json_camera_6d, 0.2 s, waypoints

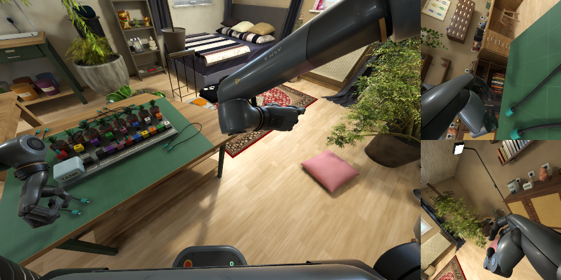R 233 -101 448, 41 -38 83, 90 34 -29, 5, tips 17 31 107, 25 62 109, 6 44 75, -13 40 66. L -456 225 439, 54 65 53, -2 -62 78, 5, tips 17 -31 107, 25 -61 109, 6 -43 75, -13 -40 67. Base. Head -1 47. Camera 526, 0 -68 -74
{"right": {"position": [0.233, -0.101, 0.448], "rotation": [0.166, -0.861, -0.480, 0.896, 0.336, -0.292], "gripper": 0.005, "thumb": [0.017, 0.031, 0.107], "index": [0.025, 0.062, 0.109], "middle": [0.006, 0.044, 0.075], "ring": [-0.013, 0.040, 0.066]}, "left": {"position": [-0.456, 0.225, 0.439], "rotation": [-0.839, 0.437, 0.324, -0.020, -0.620, 0.784], "gripper": 0.005, "thumb": [0.017, -0.031, 0.107], "index": [0.025, -0.061, 0.109], "middle": [0.006, -0.043, 0.075], "ring": [-0.013, -0.040, 0.067]}, "base": [0.000, 0.000, 0.000], "head": [-0.026, 0.828]}

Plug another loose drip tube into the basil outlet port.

{"right": {"position": [0.233, -0.101, 0.449], "rotation": [0.166, -0.862, -0.480, 0.896, 0.336, -0.292], "gripper": 0.005, "thumb": [0.017, 0.031, 0.107], "index": [0.025, 0.062, 0.109], "middle": [0.006, 0.044, 0.075], "ring": [-0.013, 0.040, 0.066]}, "left": {"position": [-0.457, 0.244, 0.456], "rotation": [-0.840, 0.436, 0.323, -0.021, -0.621, 0.784], "gripper": 0.005, "thumb": [0.017, -0.031, 0.107], "index": [0.025, -0.061, 0.109], "middle": [0.006, -0.043, 0.075], "ring": [-0.013, -0.040, 0.067]}, "base": [0.000, 0.000, 0.000], "head": [-0.026, 0.828]}
